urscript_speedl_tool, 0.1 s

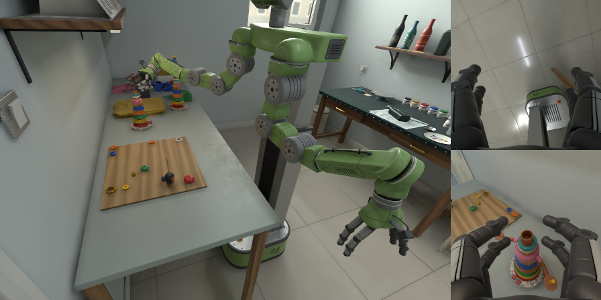R -504 407 1233, -38 43 -82, -91 0 42, 49, tips 18 -33 147, 18 32 146, -18 33 146, -18 -33 146. L 433 539 346, 9 98 -17, -100 9 1, 126, tips 18 74 147, 18 -74 147, -18 -74 147, -18 74 147. Base. Camera 664, 2 56 83, 100 -4 0

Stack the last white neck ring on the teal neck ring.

speedl(in_tool([0.033, -0.171, -0.047, 0.00, 0.00, 0.00]), a=5) # right
rq_move(168) # right
set_thumb([0.000, 0.020, -0.010]) # right
set_index([0.000, -0.040, -0.010]) # right
set_middle([0.000, -0.030, -0.010]) # right
set_ring([0.000, 0.030, -0.010]) # right
speedl(in_tool([0.000, 0.000, 0.000, 0.00, 0.00, 0.00]), a=5) # left
rq_move(0) # left
set_thumb([0.000, 0.000, 0.000]) # left
set_index([0.000, 0.000, 0.000]) # left
set_middle([0.000, 0.000, 0.000]) # left
set_ring([0.000, 0.000, 0.000]) # left
set_base([0.000, 0.000, 0.00])
